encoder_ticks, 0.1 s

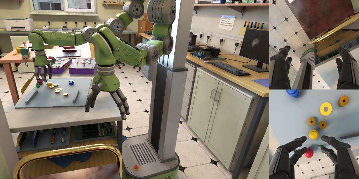R joints -3 51 10 34 141 117 79, 682 -162 64, -1 0 -100, 42 91 -1, 40, tips 18 -28 146, 18 28 147, -18 28 146, -18 -28 147. L joints 38 -13 83 45 116 153 -141, 417 463 138, 0 0 -100, 79 -62 0, 126, tips 18 74 147, 18 -74 147, -18 -74 147, -18 74 147. Torso joints 748. Base. Camera 536 1050 494, -33 -85 -41, -94 34 3
2011,2625,2161,2438,3649,3380,2942,40,18,-28,146,18,28,147,-18,28,146,-18,-28,147,2486,1904,2988,2557,3368,3786,448,126,18,74,147,18,-74,147,-18,-74,147,-18,74,147,748,0,0,2048

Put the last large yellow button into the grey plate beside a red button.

2012,2624,2158,2440,3655,3371,2946,40,18,-28,146,18,27,147,-18,27,147,-18,-28,147,2486,1904,2987,2557,3368,3785,449,126,18,74,147,18,-74,147,-18,-74,147,-18,74,147,748,0,0,2048
